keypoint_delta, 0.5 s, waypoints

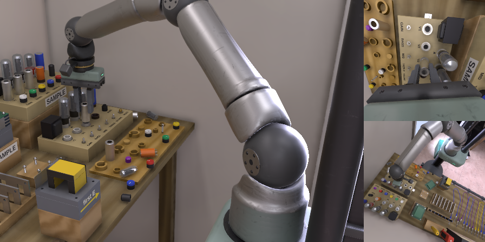R -259 564 1205, 0 100 0, -98 0 19, 23. Camera 660, 1 44 90, 100 -3 0

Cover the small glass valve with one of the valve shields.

R500535501476500502521500493
